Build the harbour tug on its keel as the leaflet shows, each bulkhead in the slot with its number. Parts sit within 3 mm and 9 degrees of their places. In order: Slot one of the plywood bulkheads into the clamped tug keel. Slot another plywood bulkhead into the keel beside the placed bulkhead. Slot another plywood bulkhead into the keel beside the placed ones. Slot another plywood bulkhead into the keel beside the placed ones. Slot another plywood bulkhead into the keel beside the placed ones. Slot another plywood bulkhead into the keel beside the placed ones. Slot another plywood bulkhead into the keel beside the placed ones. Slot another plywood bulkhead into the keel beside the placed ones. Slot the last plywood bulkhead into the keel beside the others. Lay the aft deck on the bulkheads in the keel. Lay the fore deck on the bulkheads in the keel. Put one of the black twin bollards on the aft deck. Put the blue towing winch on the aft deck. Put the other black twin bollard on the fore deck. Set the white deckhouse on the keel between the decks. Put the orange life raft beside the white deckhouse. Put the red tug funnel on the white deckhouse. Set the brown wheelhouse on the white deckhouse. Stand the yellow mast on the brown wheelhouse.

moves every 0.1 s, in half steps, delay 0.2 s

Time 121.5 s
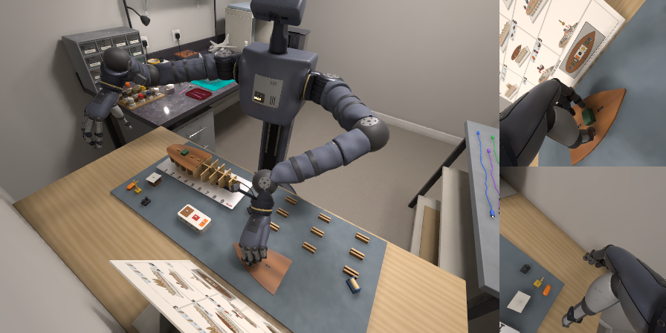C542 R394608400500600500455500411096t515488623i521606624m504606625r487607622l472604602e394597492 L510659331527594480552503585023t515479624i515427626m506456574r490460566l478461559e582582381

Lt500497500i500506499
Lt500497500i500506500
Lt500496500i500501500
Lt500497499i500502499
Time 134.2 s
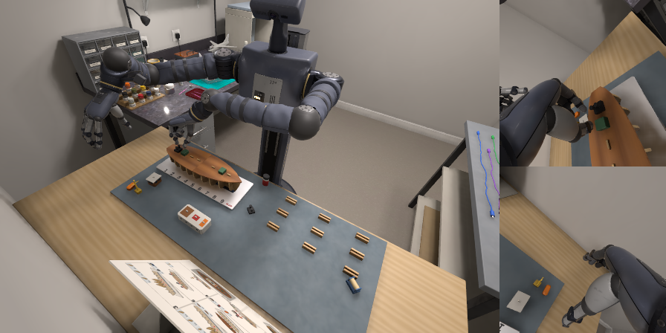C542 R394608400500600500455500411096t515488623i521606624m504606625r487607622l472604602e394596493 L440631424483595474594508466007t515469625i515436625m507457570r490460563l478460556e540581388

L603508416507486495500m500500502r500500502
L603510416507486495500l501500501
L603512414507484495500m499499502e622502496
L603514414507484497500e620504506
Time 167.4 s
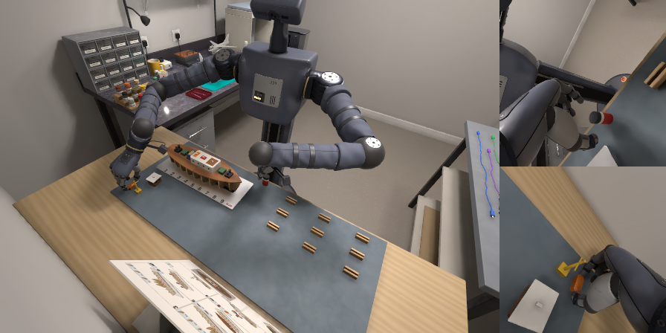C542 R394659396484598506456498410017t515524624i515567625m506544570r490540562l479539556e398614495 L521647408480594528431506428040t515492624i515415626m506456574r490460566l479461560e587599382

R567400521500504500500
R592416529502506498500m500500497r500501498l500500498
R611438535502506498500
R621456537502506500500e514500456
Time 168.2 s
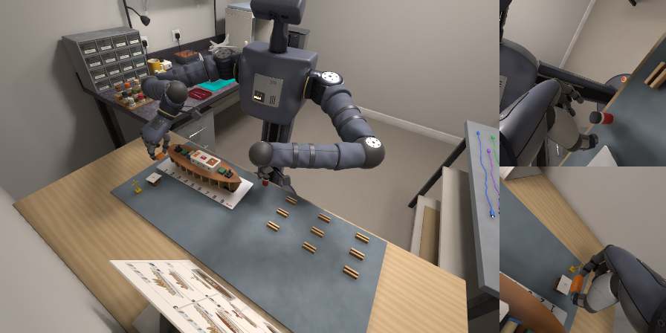C542 R430629408484598506450497413017t515524625i515567625m506544564r490541557l479540552e398603482 L521647408480594528431506428040t515492624i515415626m506456574r490460566l479461560e587599382

R590504528e521446443
R558506517502504500500e517464459
R528504510e512482476
Re501494494
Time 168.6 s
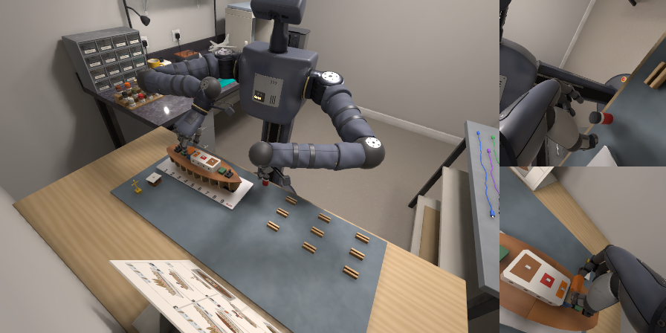C542 R452629415484598507446498416017t515524625i515567625m506545563r490542556l478542551e403591470 L521647407480594528431506428040t515492624i515415626m506456574r490460566l479461560e587599382

hold
hold
hold
hold
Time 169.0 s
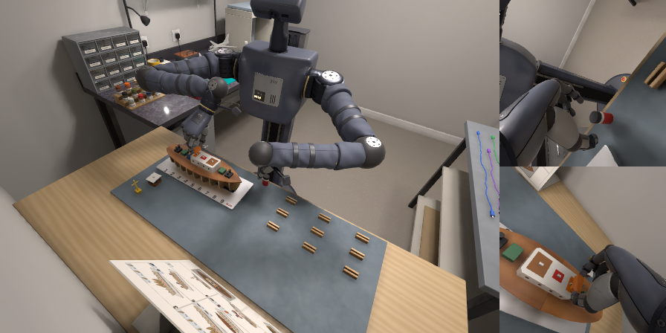C542 R454629416484598508446498416017t515524625i515567625m506545563r490542556l478542551e403590470 L521647407480594528431506428040t515492624i515415626m506456574r490460566l479461560e587598382

R500500498
hold
R502500498
hold
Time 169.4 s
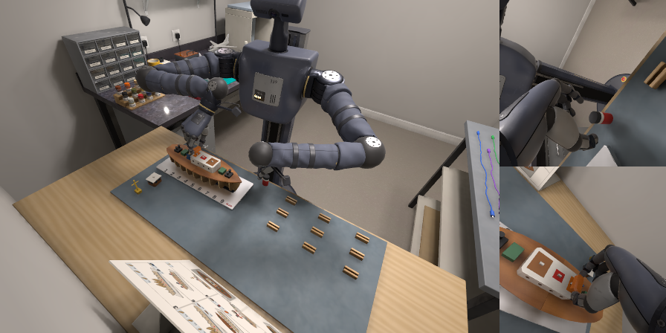C542 R454629416484598508446498416017t515524625i515567625m506545563r490542556l478542551e403591469 L521647408480594528431506428040t515492624i515415626m506456574r490460566l479461560e587599382

hold
hold
R500504500498498500500
R498508500e497492505
R496512501498498500500e493486511
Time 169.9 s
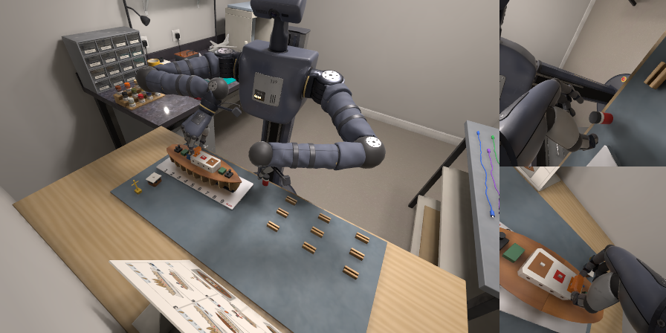C542 R454629416484598508446498416017t515524625i515567625m506545563r490542556l478542551e404591469 L521647408480594528431506428040t515492624i515415626m506456574r490460566l479461560e587599382

R494512501e494486509
R498512502e497490505
R502510500e500490498
hold
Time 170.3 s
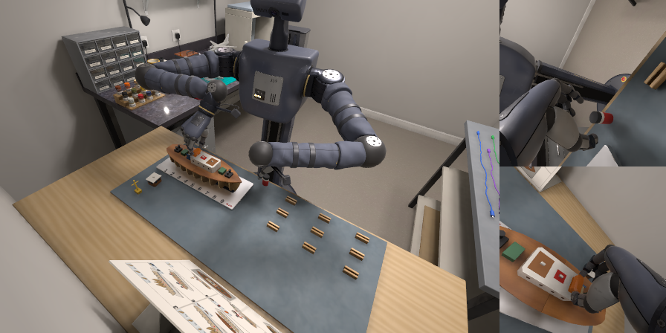C542 R454632416484599506447497415017t515524625i515567625m506545563r490542556l478542551e403588471 L521647407480594528431506428040t515492624i515415626m506456574r490460566l479461560e587598382

hold
R500500500
hold
hold
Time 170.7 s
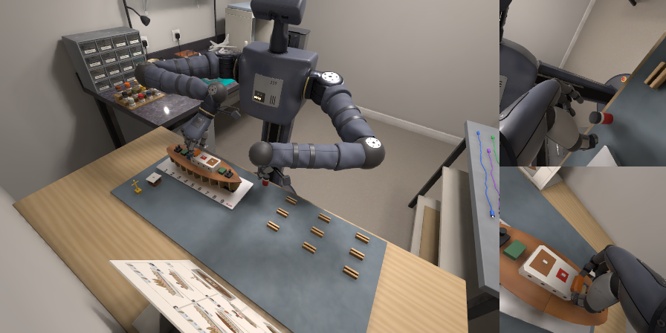C542 R454633416484599507447497415017t515524625i515567625m506545563r490542556l478542551e403587471 L521647408480594528431506428040t515492624i515415626m506456574r490460566l479461560e587599382

hold
R500498500t501508498i501492498 L500502500t500495500i500504500
Rt501500500i500499500e502486498
Rt500498500i500502500e502478500 L500502500i500504500
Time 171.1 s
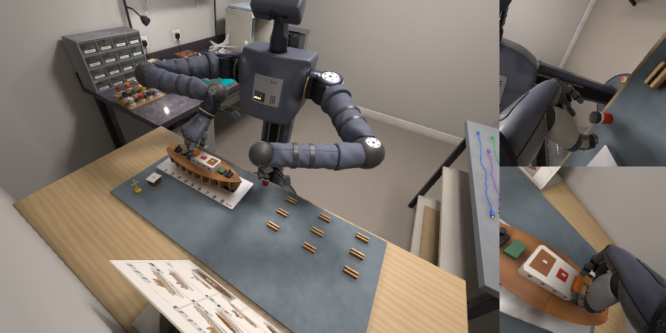C542 R454633416484599507447497415017t515523624i515567625m506545563r490542556l478542551e402587471 L521647408480594528431506428040t515491624i515415626m506456574r490460566l479461560e587599382

Rt500498500i500503500 L500506500t500496500i500505500
R502498502t499497500i500504500e500492500 L502518500500498500500i500505500
R502494500t500495500i500507500m500499503r500499502l500499501e500488498 L502530498t501497500i500505500
R502486502t500497500i500505500m500500506r500497503l501498505e502472500 L502538500500498500500t501496500i500505500
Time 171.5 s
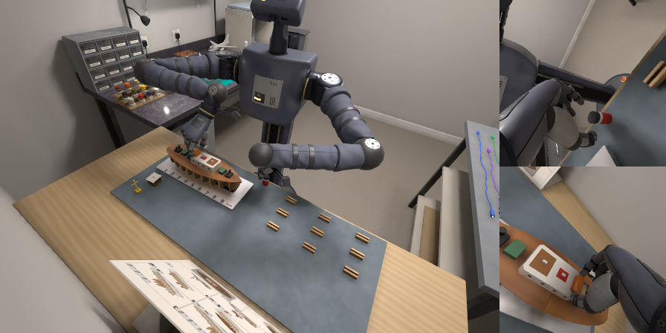C542 R454633416484599507447497415021t515521625i515569625m506545563r490542556l478542551e403584471 L521648408480594528431506428033t515487624i515420626m506456574r490460566l479461560e587601382

R496468501m500500506r500499506l500499504e500456508 L500536500t500496500i500506500
R477438495498500498500m500500506r500499504l501498504e489452530 L500520498t500496500i500505500
R453420490497500493500m500499505r500500503l500499505 Lt500496500i500506500
R421426486496500489500m500499504r500500502 Lt500496500i500506500
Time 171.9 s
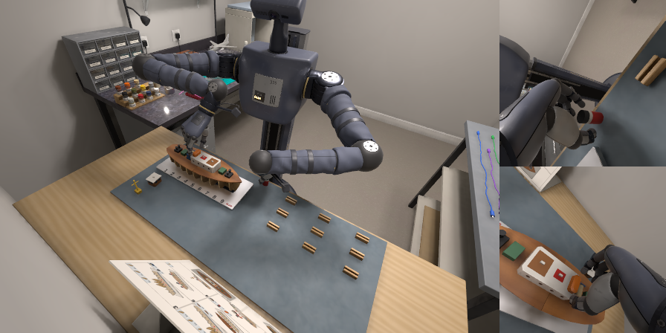C542 R454629416484599506447497415027t515518625i515575625m506544568r490540560l479540554e403578472 L521655407479594528432506427026t515482624i515426626m506456574r490460566l479461560e588603383

R400442482495500487500m500500503r500500502 Lt500496500i500506500
R392458478493500486500r500500502 Lt500496500i500506500
R399468477493500486500r500500502e479522565 Lt500496500i500506500
R426478483494500488500r500500502 Lt500496500i500506500
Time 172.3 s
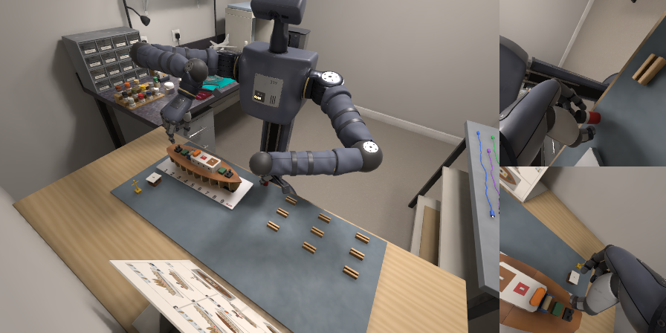C542 R439614412492600504447499415027t515518625i515575625m506543573r490540563l478539559e396574486 L521656407479594527432506427018t515478624i515433626m506456574r490460566l479461560e588603383

R453488491 Lt499496500i500506500
R478494497 Lt500495500i501507500
L500496500t500497499i501505498
L500482500t501492498i502509496m500500498r500500498l500500498
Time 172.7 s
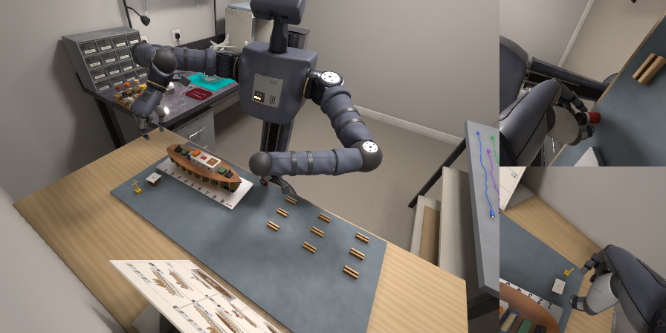C542 R422609408500600501447500415027t515518625i515576625m506544574r490540565l478539559e393577497 L521656407479594527432506427011t515474624i515439626m506456574r490460566l479461560e588603383

L496462501t501486496i502514494m500500497r500500497l501500497
R500500500 L477434503500498500500t502484496
L454412504500496500500m500500497r500500497l501499497e461462489
L429410507500494500500m500500497r500500497e435460489
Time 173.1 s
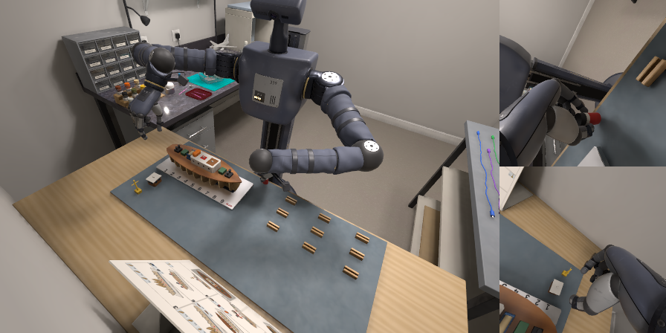C542 R421609408499600500447500415027t515518625i515576625m506544574r490540566l478539559e393577497 L521652407479594527432506427009t515474624i516442625m506456572r490460564l478461558e588602383

L408420508502492500500m500500497l501500498e413462493
L393434511502490500500m500500497r500500497l500500498e404464499
L387446512500488500500
L383458511500488500500m500500497r500499497l500500498
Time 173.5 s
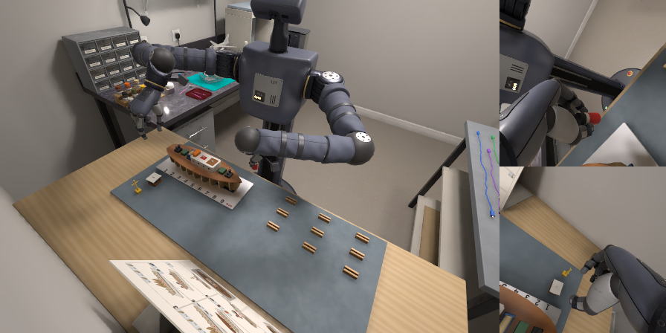C542 R421609408499600500447500415027t515518625i515576625m506544574r490540566l478539559e393577497 L503632408478594527436507424009t515473624i516441625m506456568r490460561l479460555e569592380

L381470510500488502500e390480525
L381484510500490502500m500500497r500499498l500499498e392482533
L389498510498490502500e399488539
L416510508498492502500e427498535
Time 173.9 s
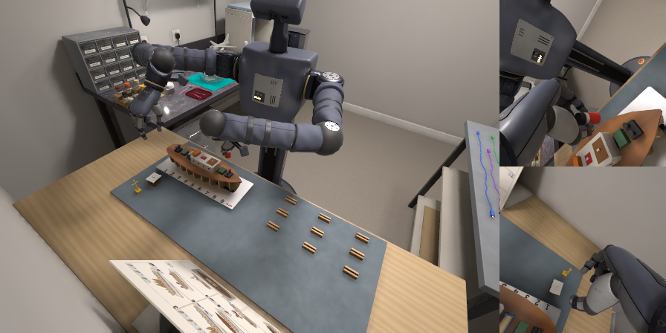C542 R421609408499600500447500415027t515518625i515576625m506544574r490540566l478539559e393577497 L481624410476594526442507419009t515473624i516441625m506456566r490459558l479460553e551588383

L448512503500494502500m500499498r500499499l500499499
L480510500
L496504499
hold
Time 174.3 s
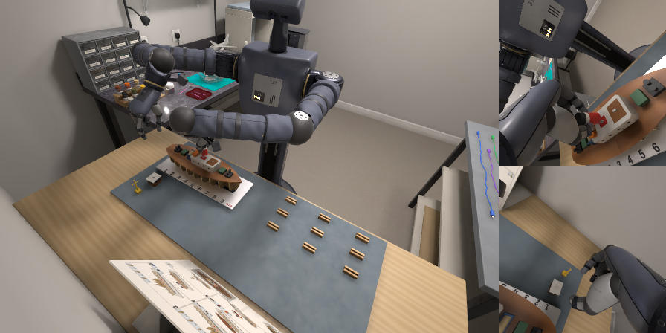C542 R421609408499600500447500415027t515518625i515576625m506544574r490540566l478539559e393577497 L462624412475594524446507416009t515473624i516441625m506456564r490459557l478459552e534587391

hold
hold
hold
L504504501495498505500
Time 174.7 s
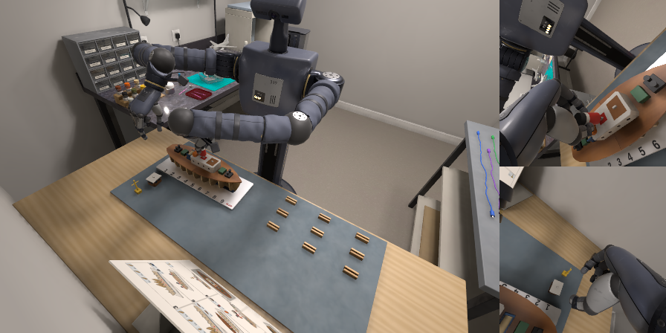C542 R421609408499600500447500415027t515518625i515576625m506544574r490540566l478539559e393577497 L461625412475594524447507416009t515473624i516441625m506455562r490458556l478459551e533587391

L506506501492494510500
L508506500493494511500
L508508500493496511500
L503506503
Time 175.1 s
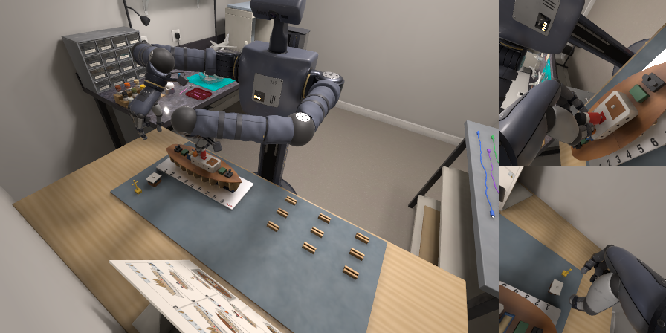C542 R421609408499600500447500415027t515518625i515576625m506544574r490540566l478539559e393577497 L462626412471594520448502415009t515473624i516441625m506455562r490458556l478459551e536587389

L500504502
L497506503
L499510506
L502510502
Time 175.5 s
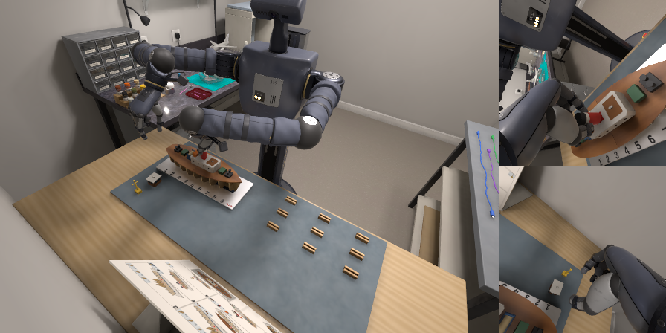C542 R421609408499600500447500415027t515518625i515576625m506544574r490540566l478539559e393577497 L462627412466593517450497414009t515473624i516441625m506455562r490458556l478459551e540588388

L502508498
L500504498500498500500
Lt503485496r500499499
hold
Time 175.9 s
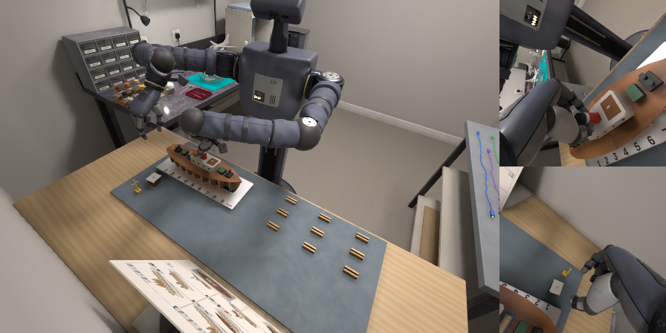C542 R421609408499600500447500415027t515518625i515576625m506544574r490540566l478539559e393577497 L462629412466593517450497414009t515473624i516441625m506455562r490458556l478459551e540589388

hold
Rt500493500i500507500 Lt501493498i501507498
L500498500t499500500i500501500r500501500
L500498498t500502500i500499500
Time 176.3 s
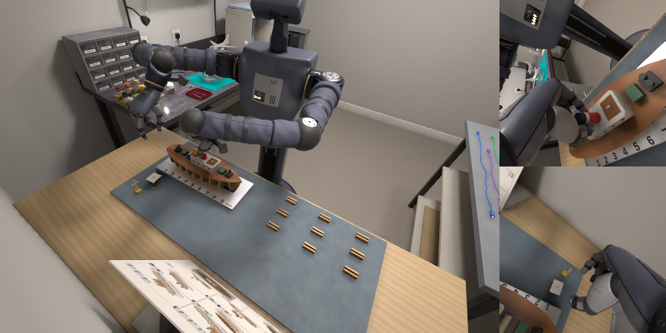C542 R421609408499600500447500415027t515518625i515576625m506544574r490540566l478539559e393577497 L462629412466593516450497413009t515473624i516441625m506455562r490457556l478459551e540590388

L498498498t500503500i500497500
L498498498t500503500i500496500
R500502500 L498496498t500505500i499491500m500500502r500501502l500501501
R498514500 L498484498t500502500m500503504r500501506l501502505
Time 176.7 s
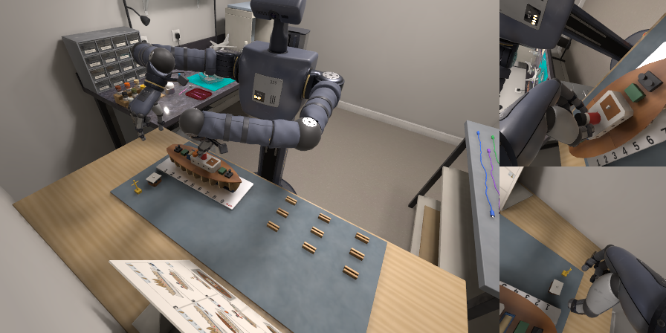C542 R421609408499600500447500415037t515511625i515582625m506544574r490540566l478539559e393577497 L462629412466593516450497413013t515475624i516439626m506455562r490458556l478459551e540589388

R495532497498498500500 L500468498t500499500m500501505r500501505l500501504e498478500
R487562493498496500500 L509452496m500501508e505470497
R481588492498494500500 L523446489r499499504l500500502e518472492
R480602489498494500500 L554460471m500500505e548482480
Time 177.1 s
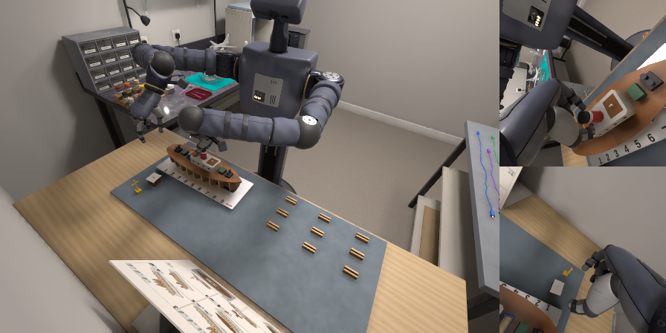C542 R421612408499600500447499415037t515511625i515582625m506544574r490540566l478539559e393578498 L462625411466593517450497413019t515478624i515431626m506457566r490459560l478460555e539587388

R480608487498494502500 L584482453e576494470
R482608488498494502500 L601504445m500500502r500500502l501500502e595508470
R482596488496494501500 L605514442e600514475
R485572493 L605520444e598516483
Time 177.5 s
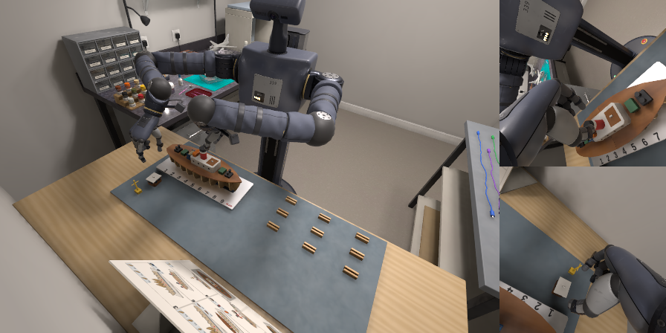C542 R416633405499600499451499413037t515511625i515582625m506544574r490540566l478539559e392587500 L473617406466593516450497413018t515476624i515430626m506457572r490458564l478460557e550583384

R491544496 L602524447r500501501l500500502e595516488
R498520500 L598528448e587516497
L589526452e576510501
R500500500500498500500 L565524465
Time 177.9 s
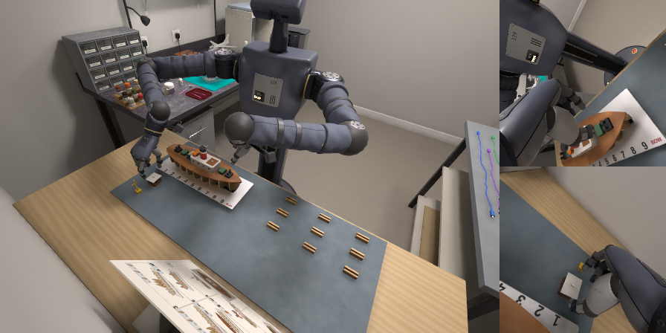C542 R413650404499600497453497412037t515511625i515582625m506544574r490540566l478539559e392593501 L496621394465592516451497413017t515476624i515430626m507457573r490459565l479460558e572587380

L539516480
L514508491
L503504497
hold
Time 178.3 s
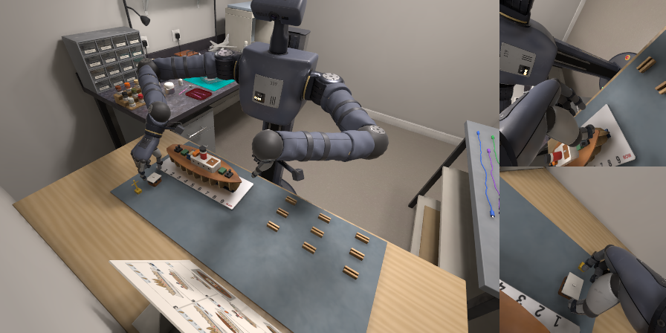C542 R413650403499600497454497411037t515511625i515582625m506544574r490540566l478539559e392594501 L511626386466592517450497413017t515476624i515430626m507457574r490460566l478460560e585589381

hold
R502518500
R502536500500500502500
R500544500
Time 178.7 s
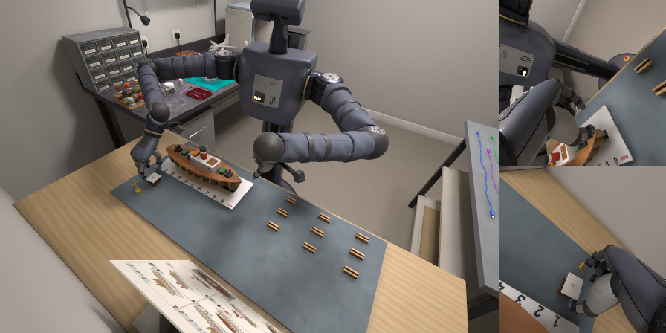C542 R413650403499600497454497411037t515511625i515582625m506544574r490540566l478539559e392594501 L511627385466593516450497413017t515476624i515430626m507457574r490460566l478460560e585589381

R500538500
R500522500
hold
hold
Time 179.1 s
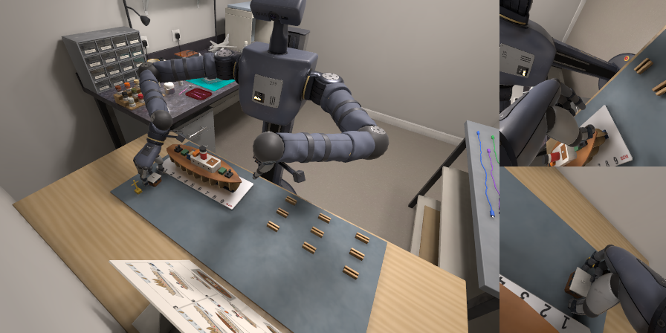C542 R413659403498600497454497411037t515511625i515582625m506544574r490540566l478539559e392597500 L511627385466593516450497413017t515476624i515430626m507457574r490460566l478460560e585589381

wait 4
R500498502
hold
R500500500
hold
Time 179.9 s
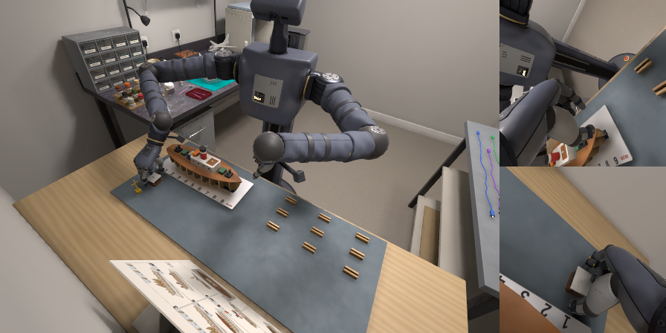C542 R413659404498600497454496411037t515511625i515582625m506544574r490540566l478539559e392598500 L511626385466593516450497413017t515476624i515430626m507457574r490460566l478460560e585589381

Rt500506500i500496500
Rt500507500i500495500
Ri500495500
Rt500504500i500495500
Rt500503500i500495500
Rt500504500i500495500
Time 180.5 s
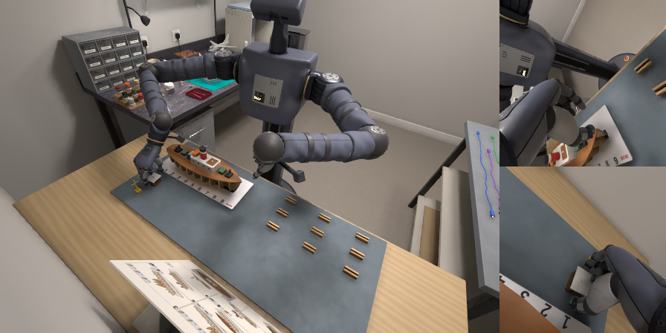C542 R413659403498600497454496411029t515517625i515578625m506544574r490540566l478539559e392598500 L511626385466593516450497413017t515476624i515430626m507457574r490460566l478460560e585589381

Rt500504500i500495500
Rt500504500i500495500
Rt500502499i500497499
Rt501508498i501492498m500500498r500500499l501500499
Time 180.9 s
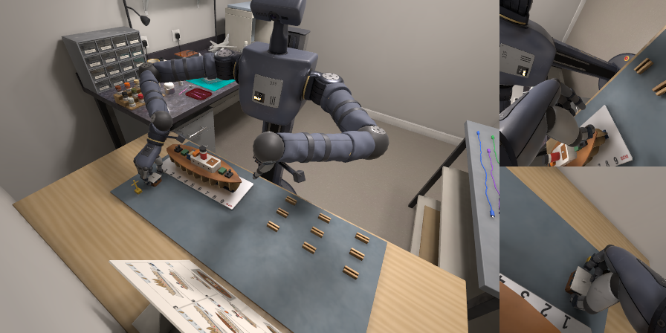C542 R413659403498600497454496411023t515520625i515573626m506544574r490540566l478539559e392598500 L511626385466593516450497413017t515476624i515430626m507457574r490460566l478460560e585589381

Rt501513497i502487497m500500497r500500497l501500497
Rt501515497i502486497
R500496500m500500497r500500497
R500480500m500500497r500500497l501501497
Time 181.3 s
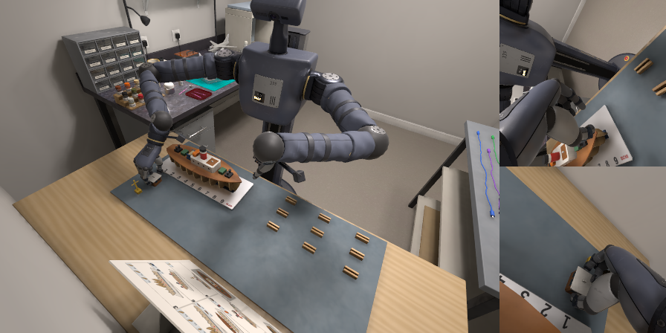C542 R413659403498600497454497411021t515521624i515571625m507544572r490540563l479539557e392598500 L511626385466593516450497413017t515476624i515430626m507457574r490460566l478460560e585589381

R504458501m500500497
R522428501500502500500m500500497r500500497
R543402501m500500497r500500497l500500498e499460487
R565392502500504500500e502454472
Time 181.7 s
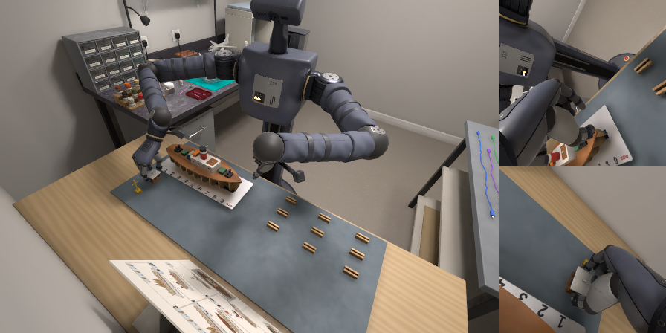C542 R415650404498600497454496411021t515521624i515571625m507544568r490540560l479540554e392594500 L511626385466593516450497413017t515476624i515430626m507457574r490460566l478460560e585589381

R579396503m500500497r500501498l500500498 L502500500
R589404504502504500500
R596410503502506500500
R606420503m500501498r499501499l500501499
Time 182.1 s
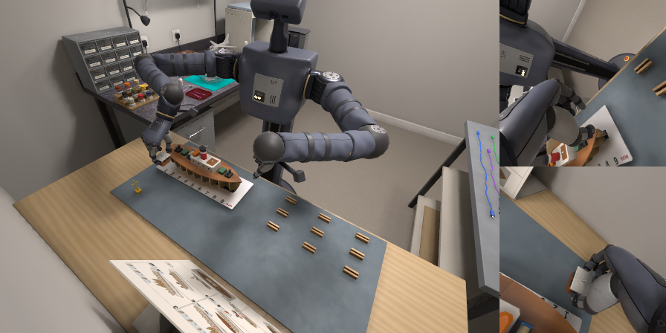C542 R431628405498600496451496413021t515521624i515571625m507544565r491540558l479540552e394585492 L511627385466593516450497413017t515476624i515430626m507457574r490460566l478460560e585589381

R612430504500504498500
R618454504500506498500
R618484504502506500500t502514497r500501499l500501499
R594532503502504500500
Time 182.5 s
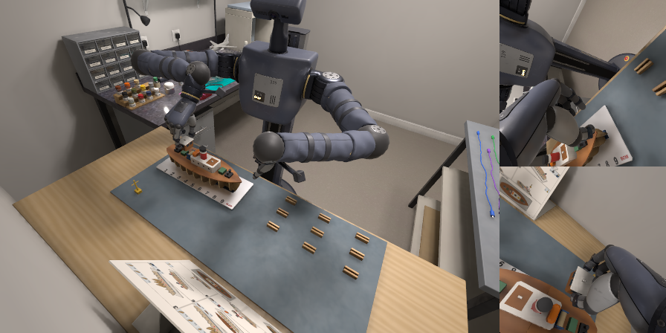C542 R451614406498600496448496415022t515521624i515571625m507545563r490541557l479541551e399578479 L511626385466593516450497413017t515476624i515430626m507457574r490460566l478460560e585589381

R561572501500504500500
R528574502
R508554502
R500528502
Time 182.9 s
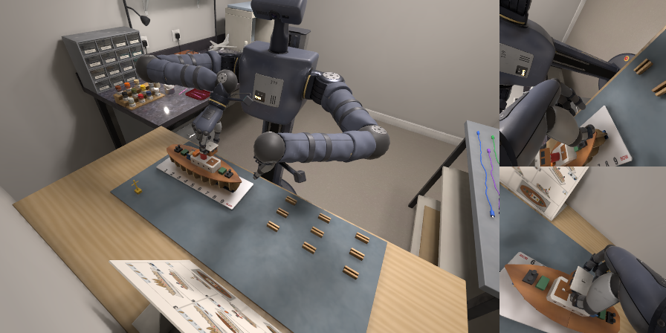C542 R469623406498600497445496416022t516522624i515571625m507545563r490542556l478542550e409578462 L511626385466593516450497413017t515476624i515430626m507457574r490460566l478460560e585589381

hold
hold
hold
R502504500500498500500
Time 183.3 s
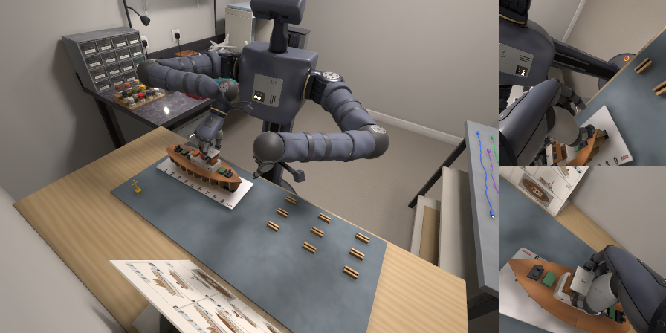C542 R469628407498600497445496416022t516522624i515571625m507545563r490542556l478542550e410582461 L511626385466593516450497413017t515476624i515430626m507457574r490460566l478460560e585589381

R502510500500496502500
R500514502
R498514502
R498512500
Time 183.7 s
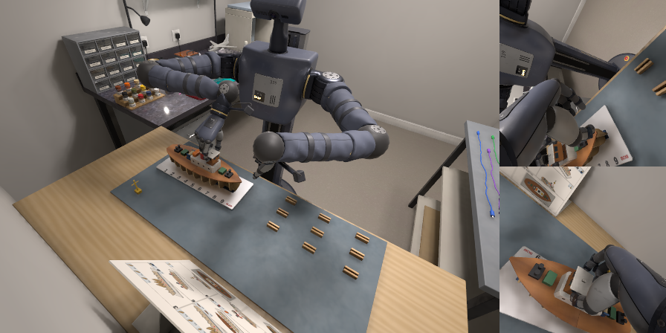C542 R470629407497600497447496415022t516522624i515571625m507545563r490542556l478542550e410582461 L511626385466593516450497413017t515476624i515430626m507457574r490460566l478460560e585589381

R500508500
R502504500
hold
hold
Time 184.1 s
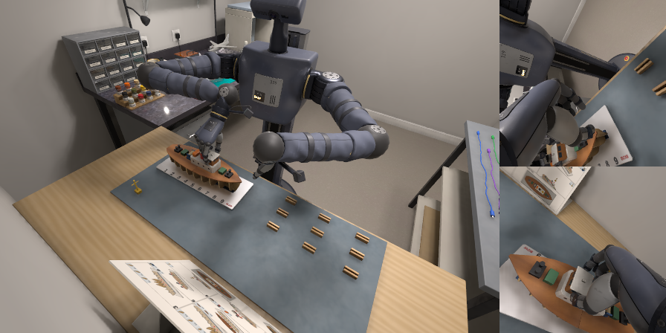C542 R469632407497600497447496415022t516522624i515571625m507545563r490542556l478542550e409584461 L511626385466593516450497413017t515476624i515430626m507457574r490460566l478460560e585589381

hold
Rt500507499i501493499
R500498500t499500500i500499500
Rt500498500i500501500
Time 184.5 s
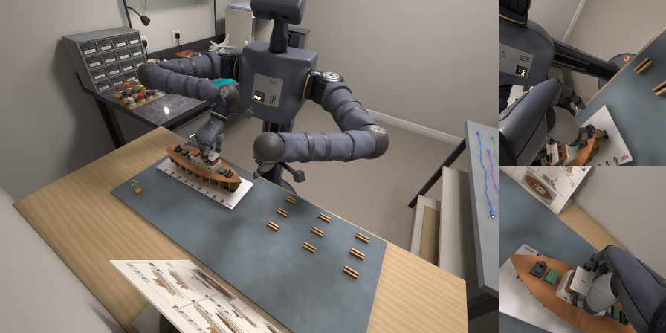C542 R469632407497600497447496415022t516522624i515571625m507545563r490542556l478542550e409584461 L511626385466593516450497413017t515476624i515430626m507457574r490460566l478460560e585589381

Rt500497500i500503500
Rt500497500i500504500
Rt500493500i500507500m500499503r500499502l500499501
Rt500494500i500506500m500499507r500499506l500498505
R500496500m500498507r500500505l500499504
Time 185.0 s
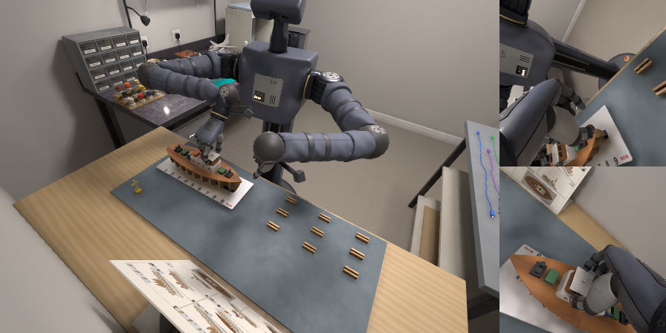C542 R469632407497600497447496415027t515518624i515575625m507545563r490542556l478542550e409584461 L511626385466593516450497413017t515476624i515430626m507457574r490460566l478460560e585589381

R500482500i500502500m500499507r500499503l501498504
R498464500m500500505r500500502l501499504
R482442496r500500502l501499504
R459430493498502498500r500500502
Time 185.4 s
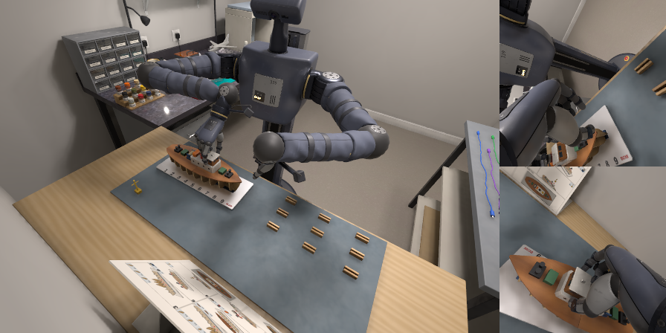C542 R469629407497600497447496415034t515513624i515581625m507543571r490541561l478539555e409582461 L511626385466593516450497413017t515476624i515430626m507457574r490460566l478460560e585589381

R423446485497502493500m500500501r500500502
R392476478498504491500r500500502l500500501
R377504474496504491500r500500502
R375520474496504491500
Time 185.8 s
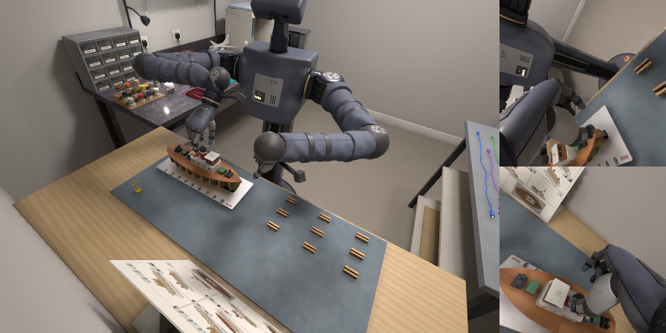C542 R461618404499600496446496416035t515512624i515581625m507543574r490541564l479539559e404577469 L511626385466593516450497413017t515476624i515430626m507457574r490460566l478460560e585589381

R379534475495504493500
R385544474495504493500
R389554475495504493500
R390562477494502492500
